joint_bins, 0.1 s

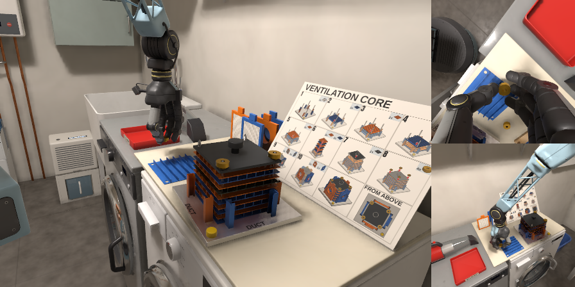R joints -15 31 1 113 0 36 -3, 637 162 96, -1 0 -100, 94 33 0, 21, tips 0 -20 175, 30 14 176, 0 24 179, -30 15 176. Torso joints 529. Base. Camera 92 -519 402, 71 60 -36, 65 -76 3

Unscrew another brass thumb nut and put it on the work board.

122 133 123 124 134 128 149 10 128 128 128 128 128 128 128 128 128 128 128 128 128 128 128 128
